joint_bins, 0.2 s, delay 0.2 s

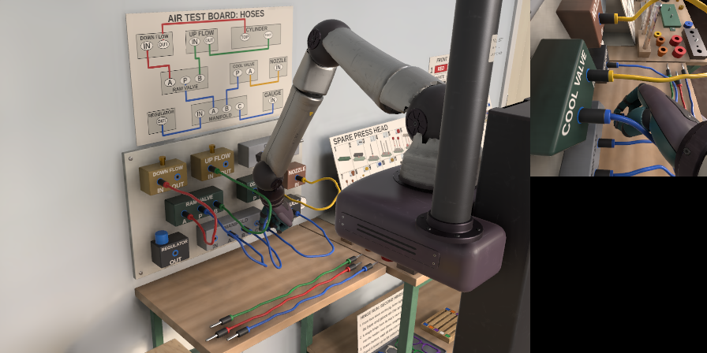R joints 14 76 15 85 79 -35 22, 621 -103 949, 57 14 -81, -25 -91 -34, 0, tips 8 37 123, 16 58 126, 7 45 63, -10 42 56, -22 42 51. Torso joints 964. Base. Camera -405 790 1604, 71 -61 -35, -66 -76 0

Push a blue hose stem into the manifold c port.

128 127 128 129 128 128 128 0 128 128 128 128 128 128 128 128 128 128 128 128 128 128 128 128 128 128 128
